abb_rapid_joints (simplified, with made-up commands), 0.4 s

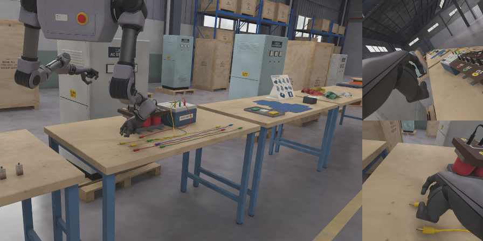R joints -25 -1 101 40 -69 -38, 214 -127 41, -36 32 -87, 80 59 -11, 9, tips 15 29 108, 22 64 109, 5 43 74, -11 40 65, -27 38 59. L joints -3 13 112 63 -51 -45, 512 172 285, 43 -43 -80, -61 51 -60, 10, tips 15 -29 108, 22 -64 109, 5 -44 75, -11 -40 66, -27 -37 59. Torso joints 710. Base. Camera -1229 -610 552, 96 12 -26, 14 -99 7
T_ROB_R: MoveAbsJ [-24.7,-1.4,101.3,40.0,-68.7,-38.4], v10, fine, tool0;
T_ROB_R: g_MoveTo 9.1;
T_ROB_R: Set_thumb [15.5,29.3,108.1];
T_ROB_R: Set_index [22.4,63.6,109.2];
T_ROB_R: Set_middle [5.0,43.2,74.2];
T_ROB_R: Set_ring [-11.3,39.9,65.5];
T_ROB_R: Set_little [-27.1,37.7,59.2];
T_ROB_L: MoveAbsJ [-2.6,13.0,112.5,62.6,-50.7,-45.1], v10, fine, tool0;
T_ROB_L: g_MoveTo 9.9;
T_ROB_L: Set_thumb [15.2,-28.9,108.0];
T_ROB_L: Set_index [22.4,-63.8,109.1];
T_ROB_L: Set_middle [5.0,-43.8,74.5];
T_ROB_L: Set_ring [-11.3,-39.9,66.4];
T_ROB_L: Set_little [-27.0,-37.4,59.3];
Set_torso [710.4];
Set_base [0.0,0.0,0.0];

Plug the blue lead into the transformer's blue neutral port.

T_ROB_R: MoveAbsJ [-24.9,0.5,102.7,41.5,-69.4,-37.3], v30, fine, tool0;
T_ROB_R: Set_thumb [14.8,29.1,108.1];
T_ROB_R: Set_index [22.9,64.3,109.1];
T_ROB_R: Set_middle [5.0,43.2,73.7];
T_ROB_R: Set_ring [-11.5,39.9,65.6];
T_ROB_R: Set_little [-27.2,38.0,59.1];
T_ROB_L: MoveAbsJ [-2.6,12.8,112.5,62.5,-50.8,-45.1], v10, fine, tool0;
T_ROB_L: g_MoveTo 10.1;
T_ROB_L: Set_thumb [15.1,-29.0,108.0];
T_ROB_L: Set_index [22.7,-64.2,109.2];
T_ROB_L: Set_middle [5.0,-43.7,74.9];
T_ROB_L: Set_ring [-11.3,-40.2,66.8];
T_ROB_L: Set_little [-27.5,-37.3,59.4];
